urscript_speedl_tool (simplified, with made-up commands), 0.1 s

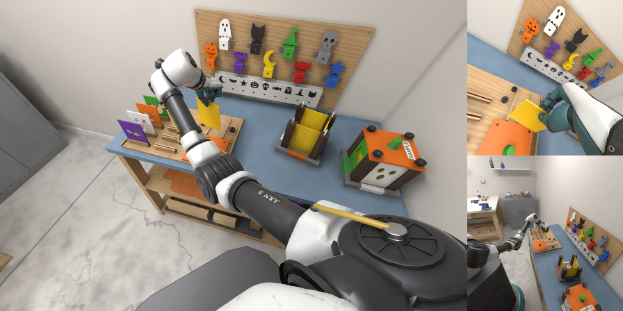R -89 427 605, 3 100 7, 49 -8 87, 0, tips 16 40 123, 24 52 125, 7 52 124, -10 40 60, -20 38 54. Base. Head -29 49. Camera 642, 1 77 63, 100 -2 0

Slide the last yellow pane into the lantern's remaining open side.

speedl(in_tool([-0.131, 0.077, -0.059, 0.01, 0.06, -0.65]), a=5)
rq_move(255)
set_thumb([0.000, 0.000, 0.000])
set_index([0.000, 0.000, 0.000])
set_middle([0.000, 0.000, 0.000])
set_ring([0.000, 0.000, 0.000])
set_little([0.000, 0.000, 0.000])
set_base([0.000, 0.000, 0.00])
set_head([0.00, 0.00])
